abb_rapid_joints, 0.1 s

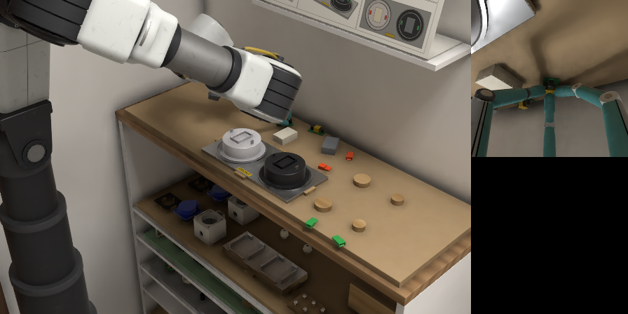R joints 55 17 -93 92 19 -94 52, 632 -49 894, 54 -33 -78, 78 55 31, 5, tips 0 -12 199, 9 8 199, -2 1 196. Torso joints 496. Base. Camera -375 -1000 1688, 56 63 -55, 74 -67 -2
MoveAbsJ [55.3,17.2,-93.3,92.2,19.1,-93.9,52.4], vmax, fine, tool0;
g_MoveTo 5.3;
Set_thumb [0.0,-12.1,198.9];
Set_index [9.3,8.1,199.1];
Set_middle [-2.4,1.4,196.5];
Set_torso [496.3];
Set_base [0.0,0.0,0.0];

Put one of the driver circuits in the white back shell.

MoveAbsJ [56.2,18.0,-92.2,95.0,20.0,-96.1,51.6], vmax, fine, tool0;
g_MoveTo 0.0;
Set_thumb [0.0,-5.1,196.4];
Set_index [2.1,-2.2,195.4];
Set_middle [-0.7,0.4,196.1];
Set_base [0.1,-0.1,0.0];
